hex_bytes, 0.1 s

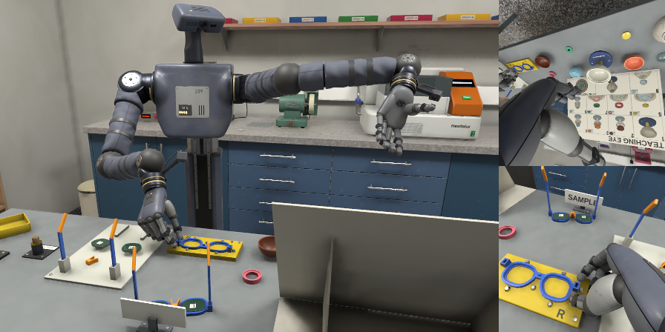R -181 433 785, 48 87 -10, -22 1 -98, 10, tips 15 29 125, 16 64 126, 7 43 73, -10 40 62, -22 40 57. L 369 154 785, -4 15 -99, 47 -87 -15, 96, tips 15 12 123, 21 -106 124, 4 -106 125, -13 -107 122, -28 -104 102. Base. Camera 462, 0 29 96, 100 0 0

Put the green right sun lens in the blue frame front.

800800800800800800E4280080080080080080080080080080080081080B7FE80D800800800800800800000800800800800800800800800800800800800800800800800800800
